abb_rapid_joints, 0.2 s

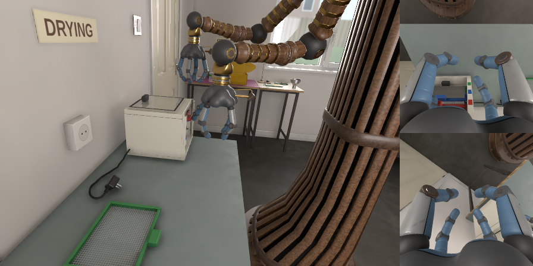R joints 46 48 -85 97 48 -98 -44, 654 -177 252, 0 0 -100, 0 100 0, 60, tips 0 -39 179, 40 0 179, 0 40 179, -40 0 179. L joints 91 -42 -56 116 -34 -89 -81, 439 227 133, 0 1 -100, -80 60 1, 160, tips 0 40 178, 39 0 179, 0 -140 161, -40 0 179. Torso joints 625. Base. Camera 332 1003 450, 20 -90 -39, -97 -24 6
T_ROB_R: MoveAbsJ [46.0,47.5,-85.1,97.2,47.9,-98.4,-44.0], vmax, fine, tool0;
T_ROB_R: g_MoveTo 59.6;
T_ROB_R: Set_thumb [0.0,-39.4,179.0];
T_ROB_R: Set_index [39.8,0.0,178.7];
T_ROB_R: Set_middle [0.0,39.8,178.7];
T_ROB_R: Set_ring [-39.8,0.0,178.7];
T_ROB_L: MoveAbsJ [91.5,-42.2,-55.6,116.4,-33.9,-89.3,-80.9], vmax, fine, tool0;
T_ROB_L: g_MoveTo 159.5;
T_ROB_L: Set_thumb [0.0,39.6,178.5];
T_ROB_L: Set_index [39.3,-0.1,178.7];
T_ROB_L: Set_middle [0.2,-139.5,160.8];
T_ROB_L: Set_ring [-40.3,-0.3,178.5];
Set_torso [625.1];
Set_base [0.0,0.0,0.0];

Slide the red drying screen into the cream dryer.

T_ROB_R: MoveAbsJ [46.1,47.5,-85.1,97.3,47.9,-98.4,-44.0], vmax, fine, tool0;
T_ROB_R: g_MoveTo 59.8;
T_ROB_R: Set_thumb [0.0,-39.5,179.0];
T_ROB_R: Set_index [40.1,0.0,178.8];
T_ROB_R: Set_middle [0.0,40.2,178.8];
T_ROB_R: Set_ring [-40.2,0.0,178.8];
T_ROB_L: MoveAbsJ [93.2,-40.2,-58.8,114.4,-33.2,-90.3,-79.2], vmax, fine, tool0;
T_ROB_L: g_MoveTo 158.9;
T_ROB_L: Set_thumb [0.0,39.4,178.4];
T_ROB_L: Set_index [40.1,0.5,178.7];
T_ROB_L: Set_middle [-0.1,-140.0,160.4];
T_ROB_L: Set_ring [-40.4,-0.3,178.7];
Set_base [-0.1,0.1,0.0];
